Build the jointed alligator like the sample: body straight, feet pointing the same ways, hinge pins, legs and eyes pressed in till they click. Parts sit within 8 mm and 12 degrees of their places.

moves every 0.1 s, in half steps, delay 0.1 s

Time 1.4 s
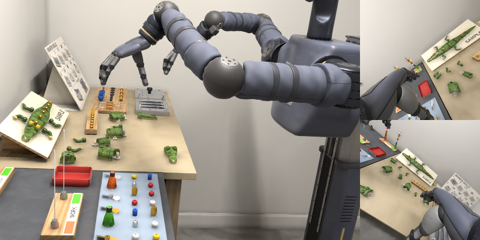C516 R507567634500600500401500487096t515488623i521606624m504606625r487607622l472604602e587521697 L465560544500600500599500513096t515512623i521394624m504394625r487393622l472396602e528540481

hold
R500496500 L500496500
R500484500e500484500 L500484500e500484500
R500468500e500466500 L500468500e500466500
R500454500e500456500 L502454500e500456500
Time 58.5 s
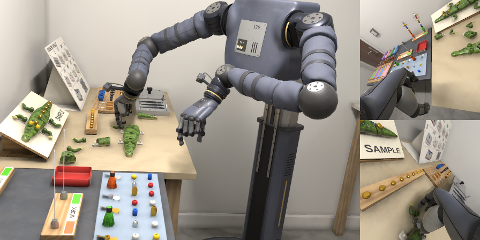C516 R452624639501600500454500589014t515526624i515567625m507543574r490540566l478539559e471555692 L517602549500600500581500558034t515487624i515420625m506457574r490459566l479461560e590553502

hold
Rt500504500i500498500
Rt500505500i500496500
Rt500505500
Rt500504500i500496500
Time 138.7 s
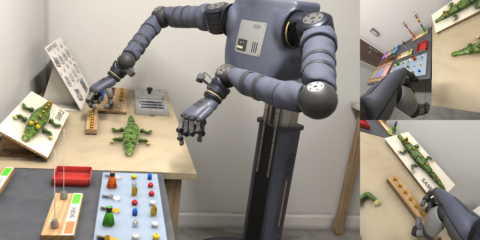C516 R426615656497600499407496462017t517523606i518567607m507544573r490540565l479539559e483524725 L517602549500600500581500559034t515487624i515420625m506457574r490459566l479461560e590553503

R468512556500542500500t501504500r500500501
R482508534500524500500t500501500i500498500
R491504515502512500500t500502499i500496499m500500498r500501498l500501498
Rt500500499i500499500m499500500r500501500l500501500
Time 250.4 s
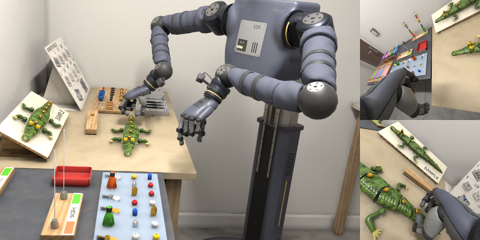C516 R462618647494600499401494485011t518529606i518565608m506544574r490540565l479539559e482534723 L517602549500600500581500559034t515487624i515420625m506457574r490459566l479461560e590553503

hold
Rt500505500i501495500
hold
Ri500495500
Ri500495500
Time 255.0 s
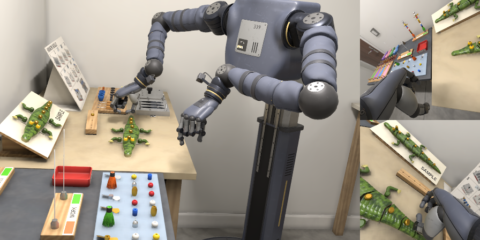C516 R450617650496600500401496485009t517530607i518564608m506543574r490540566l479539558e483530724 L517602549500600500581500559034t515487624i515420625m506457574r490459566l479461560e590553503

R384500525t500499499
R399498524
R428498518
R456500511
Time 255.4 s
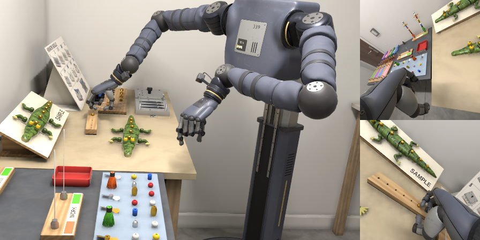C516 R426617656497600499401497484012t517528606i517566608m506543574r490541566l479539559e482529724 L517602549500600500581500559034t515487624i515420625m506457574r490459566l479461560e590553503

R479500505
hold
hold
hold
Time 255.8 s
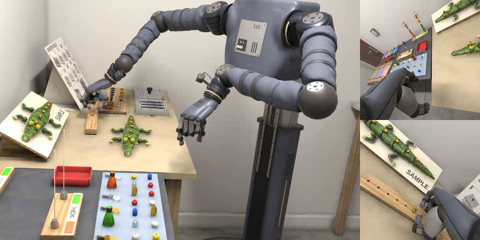C516 R423617657496600499401496484012t517528606i517566608m506543574r490541566l479539559e481529723 L517602549500600500581500559034t515487624i515420625m506457574r490459566l479461560e590553503

hold
hold
R502502500
hold
hold
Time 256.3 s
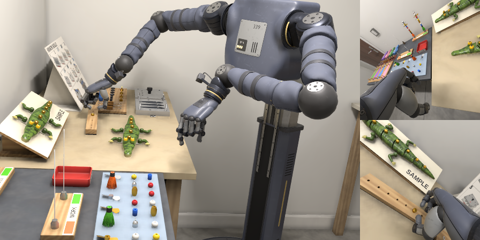C516 R423617657496600499401496484012t517528606i517566608m506543574r490541566l479539559e481529723 L517602549500600500581500559034t515487624i515420625m506457574r490459566l479461560e590553503

hold
R494508497
R489516494
R489524494500498500500
R493528495
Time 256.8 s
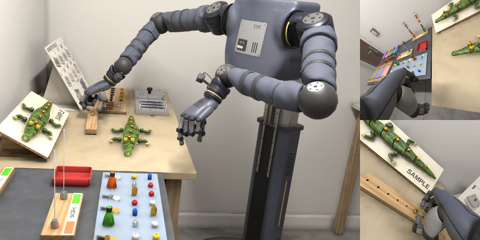C516 R422620656496600499401496484012t517528606i517566608m506543574r490541566l479539559e480531722 L517602549500600500581500559034t515487624i515420625m506457574r490459566l479461560e590553503

R496524499
R500516500
hold
hold
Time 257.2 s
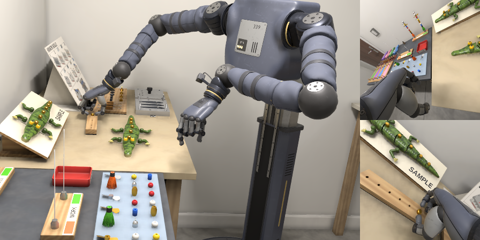C516 R421624655496600499401496483012t517528606i517566608m506543574r490541566l479539559e479533720 L517602549500600500581500559034t515487624i515420625m506457574r490459566l479461560e590553503

Rt500504501i500496500
Ri501495500
hold
Rt500503500i501495500
Rt500503500i500495500
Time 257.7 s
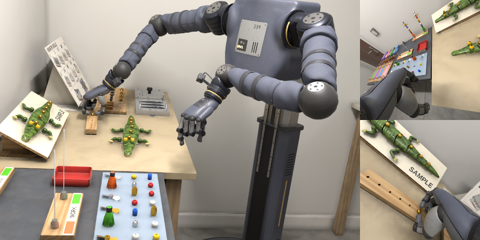C516 R421623655496600499401496483007t517531607i518562608m506543574r490541566l479539559e480533720 L517602549500600500581500559034t515487624i515420625m506457574r490459566l479461560e590553503

Ri500495500
Rt500503500i500495500
Rt501500500i500499500
Rt501502498i501497498m500500499r500500499
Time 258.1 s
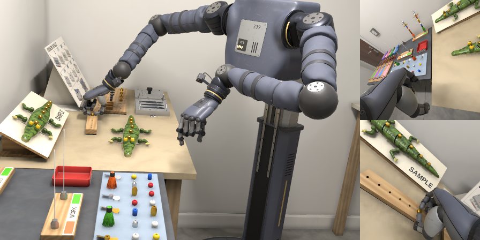C516 R421623655496600499401496483003t517532607i518558608m506543574r490541566l479539559e479533720 L517602549500600500581500559034t515487624i515420625m506457574r490459566l479461560e590553503

Rt501504498i501495497m500500497r500500497l500500497
Rt501506497i501494496l501500497
Ri501494497m500500497r500500497
Rt500506498i501493497m500500497r500500497l501501498
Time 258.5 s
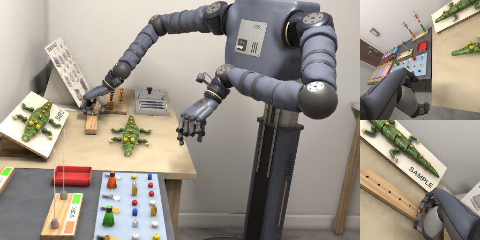C516 R421624655496600499401496483002t518534605i519557607m506543572r490540563l479539557e479533720 L517602549500600500581500559034t515487624i515420625m506457574r490459566l479461560e590553503

Rm500500497l500500498
Rm500500497r500500497l500500498
Rm500500497r500500497l500500498
R502494500
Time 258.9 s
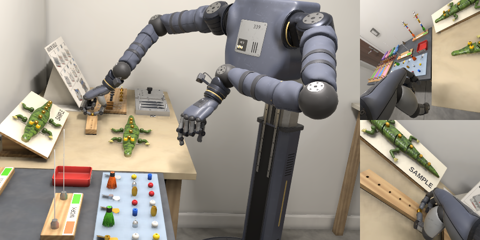C516 R421624655496600499401496483001t518534606i518557607m507543568r490540560l479540554e479533720 L517602549500600500581500559034t515487624i515420625m506457574r490459566l479461560e590553503

R502486500m500500497r500501497l500501498
R500478500
R502476500
R510474500m500501498r499501499l500501499
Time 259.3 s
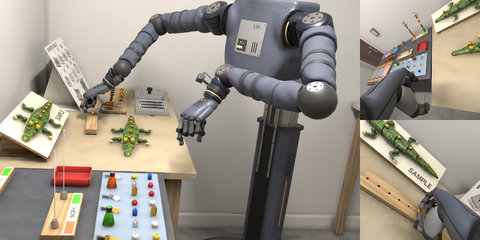C516 R421621656496600499401496483001t517534606i518557608m507543565r490541557l479541552e480531722 L517602549500600500581500559034t515487624i515420625m506457574r490459566l479461560e590553503

R524476502
R552484505500502500500
R578494507500504500500m500501499r500501499
R596500510500504500500
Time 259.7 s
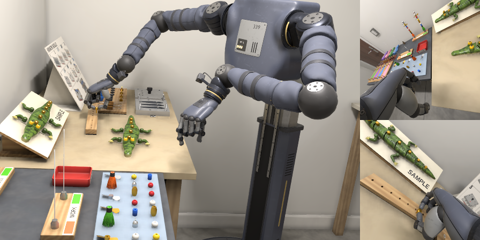C516 R429616656496600499401496484002t517534606i518557608m507544563r490542557l478542551e483528725 L517602549500600500581500559034t515487624i515420625m506457574r490459566l479461560e590553503

R604500509500504500500
R602500509500504500500
R590500507500504498500
R566500507
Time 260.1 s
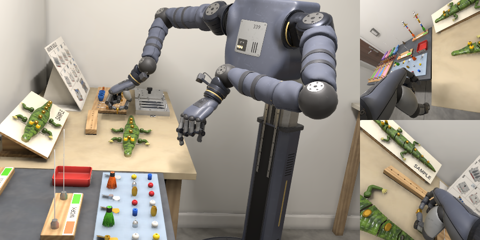C516 R451616658495600499401495487002t517534606i518557608m507545562r490542556l478542551e487525729 L517602549500600500581500559034t515487624i515420625m506457574r490459566l479461560e590553503

R542502503
R520502501
R504500501500500500500
R500500500
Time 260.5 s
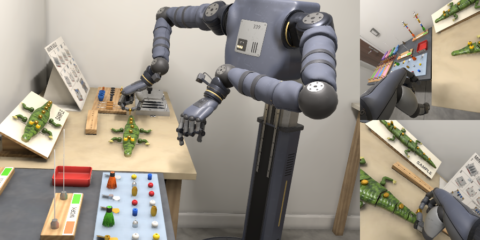C516 R458616659496600500401496488002t517534606i518557608m507545562r490543556l478542551e487524730 L517602549500600500581500559034t515487624i515420625m506457574r490459566l479461560e590553503

hold
hold
R507508497500500502500
R513518496
R511522498500500502500
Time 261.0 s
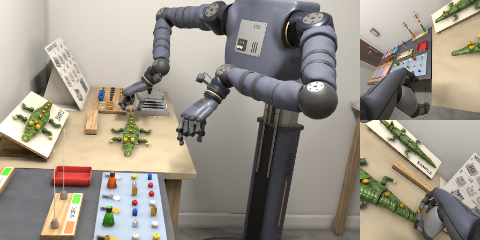C516 R460618658495600499401495488002t517534606i518557608m507545562r490543556l478542551e487526729 L517602549500600500581500559034t515487624i515420625m506457574r490459566l479461560e590553503

R504518499
R500512500
R500508500
hold
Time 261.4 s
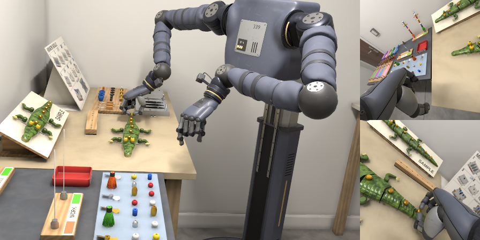C516 R460621658494600499401494488002t517534606i518557608m507545562r490543556l478542551e486528728 L517602549500600500581500559034t515487624i515420625m506457574r490459566l479461560e590553503

hold
hold
R500506500t501511494i503488493m500499501r500500501
R502508502t502518490i504482488m500499502
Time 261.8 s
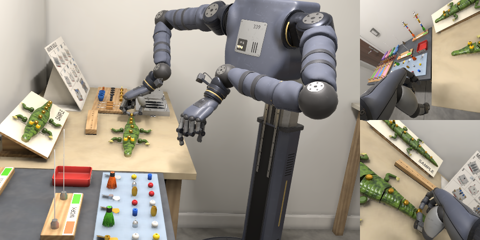C516 R460621658494600499401494488002t517534606i518557608m507545563r490542556l478542551e486528728 L517602549500600500581500559034t515487624i515420625m506457574r490459566l479461560e590553503

R502510502t503521487i505480485m500500501
R502512502i505479485r500501499
Rm500501499
hold
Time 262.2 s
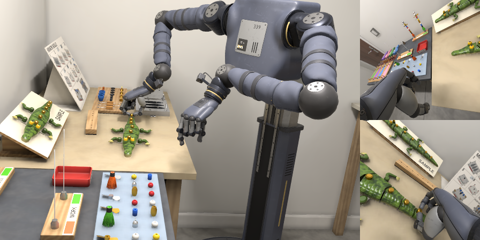C516 R460622658494600499401494488002t518534606i518557607m506545563r490543556l478542551e486528728 L517602549500600500581500559034t515487624i515420625m506457574r490459566l479461560e590553503

Ri505478485
hold
Rt503524484i506476482
R502510502t504529479i507472476
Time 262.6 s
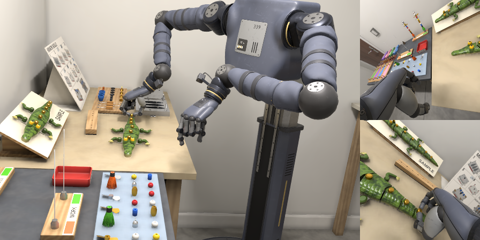C516 R460622658494600499401494488002t518535606i518557608m506545563r490543556l478542551e486529728 L517602549500600500581500559034t515487624i515420625m506457574r490459566l479461560e590553503

R502512502t504530478i507471475
R502514502t504530477
Ri508470474
hold
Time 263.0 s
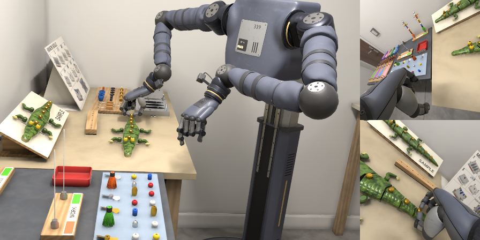C516 R461622658494600499401494488001t518536605i518559608m506545563r490543556l478542551e486529728 L517602549500600500581500559034t515487624i515420625m506457574r490459566l479461560e590553503

hold
R500514502t504528479
hold
R500516502
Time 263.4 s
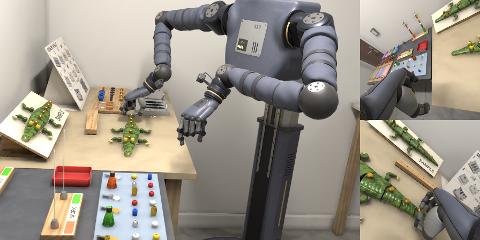C516 R461622658494600499401494488001t518537605i518559607m506545563r490543556l478542551e486529728 L517602549500600500581500559034t515487624i515420625m506457574r490459566l479461560e590553503

hold
R500516502
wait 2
R498508502
R498502500
R496502499
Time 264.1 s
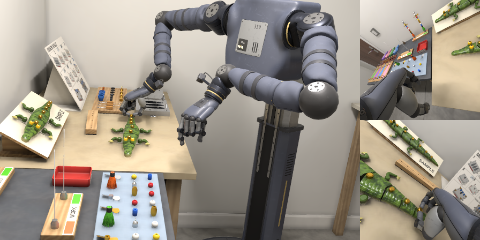C516 R461622658494600499401494488001t518537605i518560607m506545563r490543556l478542551e486529728 L517602549500600500581500559034t515487624i515420625m506457574r490459566l479461560e590553503

hold
hold
R500502502t502522485i506474481
Rt501508496i502489495
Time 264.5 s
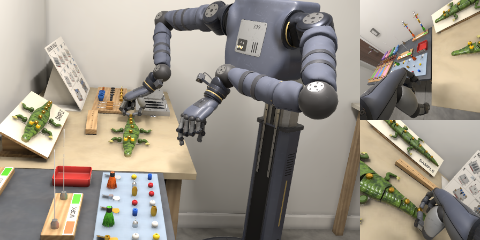C516 R460622658495600499401494488001t518537605i518560608m506545563r490543556l478542551e486529728 L517602549500600500581500559034t515487624i515420625m506457574r490459566l479461560e590553503

Rt500499500i500501500
Rt500498500i500503500
Rt500497500i499504500
R500502500t500495501i499504500
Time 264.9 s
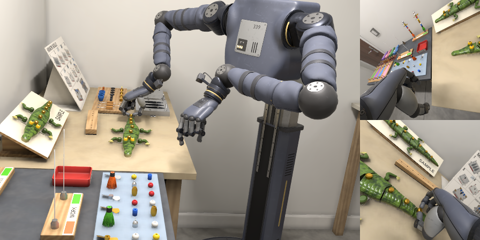C516 R460622658495600499401495488003t518535605i518561608m506545563r490543556l478542551e486529728 L517602549500600500581500559034t515487624i515420625m506457574r490459566l479461560e590553503

Rt500494501i499504500m500499505r500498503l500499501
Ri500502500m500498507r500499503l501498505
Rm500498507r500498506l500499504
Rm500500506r500500504l500499503
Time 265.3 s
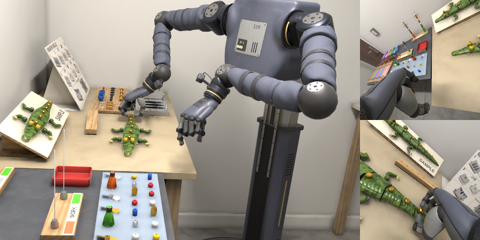C516 R460622658495600499401495488010t518529606i517565608m506544568r490542559l479540554e486529728 L517602549500600500581500559034t515487624i515420625m506457574r490459566l479461560e590553503

R500498500m500500504l500500502
R502496500m500500503r500500502
R502492500r500500502l500500502
R502484500
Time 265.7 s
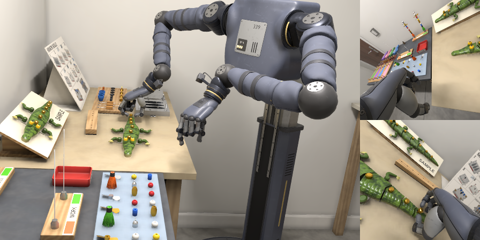C516 R461622658495600499401495488011t518529606i518565608m506543573r490541563l478540557e486528728 L517602549500600500581500559034t515487624i515420625m506457574r490459566l479461560e590553503

R502480500r500500502l500500502
R500486500
R498492500l501500501
Rr500499501
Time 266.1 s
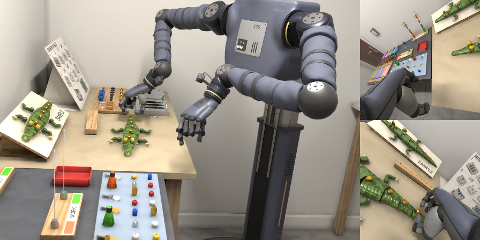C516 R460619658495600499401494488011t518529606i518565608m506543574r490541565l478540559e487526729 L517602549500600500581500559034t515487624i515420625m506457574r490459566l479461560e590553503

Rl501499501
hold
R500500500
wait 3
R498500498
hold
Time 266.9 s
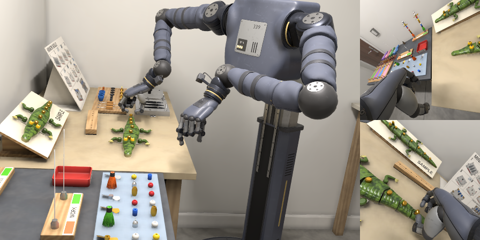C516 R460618658495600499401495488011t518529606i518565608m506543574r490540566l479539560e487526729 L517602549500600500581500559034t515487624i515420625m506457574r490459566l479461560e590553503

R500500500
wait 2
Rt499505500i500495500
hold
Ri501495500
Ri501495500
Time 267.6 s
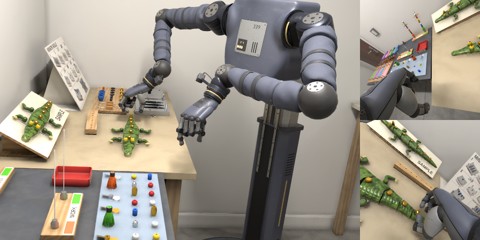C516 R460618658495600499401495488004t517533606i518561608m507543574r490540566l479539560e487526729 L517602549500600500581500559034t515487624i515420625m506457574r490459566l479461560e590553503

Ri501495500
Rt500502500i500495500
Rt500503500i500495500
Ri500495500
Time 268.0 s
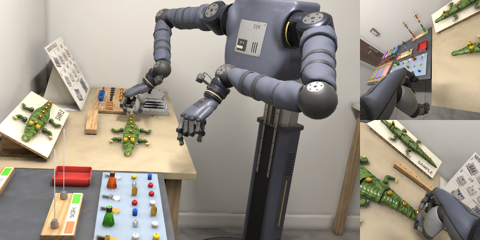C516 R460618658495600499401495488000t517534607i519556608m507543574r490540566l479539560e487526729 L517602549500600500581500559034t515487624i515420625m506457574r490459566l479461560e590553503

Rt501503500
Rt500503500
Rt500504500
R498502502500500498500t500504499
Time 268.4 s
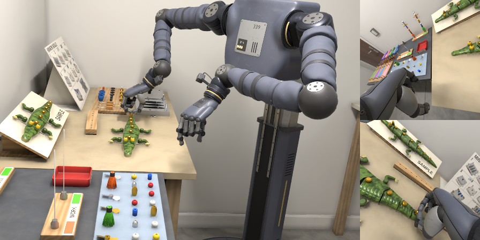C516 R460618658495600499401495488000t517538607i519552608m507543574r490540566l479539560e487526729 L517602549500600500581500559034t515487624i515420625m506457574r490459566l479461560e590553503

R498504502t500502499i500499499
R498508502t501508495i502491494m500500499r500500499l500500499
R500510500t501504497i501494496m500500497r500500497l501500497
R502510500t501501499i501497499m500500497
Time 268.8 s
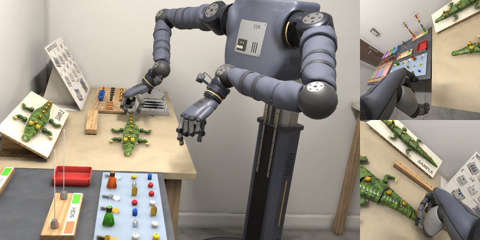C516 R460619658495600499401495488000t517540606i519551607m507543573r490540566l479539559e486527729 L517602549500600500581500559034t515487624i515420625m506457574r490459566l479461560e590553503

R504510501t503513492i503488492m500500497r500500497l501500497
R504510499t504524483i505479483m500500497r500500497l500500498
R507510497t506530475i507474475m500500497r500500497l500500498
R507510495t506529475m500500497r500500497l500500498
